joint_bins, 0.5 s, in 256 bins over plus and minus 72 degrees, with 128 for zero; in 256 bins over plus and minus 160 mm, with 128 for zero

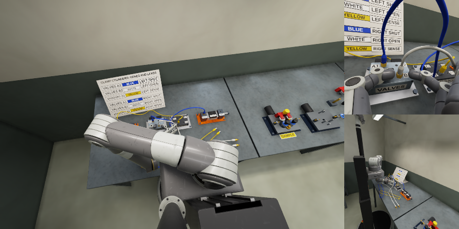R joints -67 84 3 119 -133 99 -105, 409 189 72, 94 -24 -25, -21 -97 12, 28, tips 0 -26 158, 30 124 157, 0 25 160, -30 123 159. Torso joints 979. Base. Head -7 62. Camera 5 149 979, 47 -6 -88, -13 -99 0

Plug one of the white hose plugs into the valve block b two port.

133 97 142 146 146 130 116 45 128 129 128 128 128 128 128 128 128 128 129 127 127 128 128 128 128 128
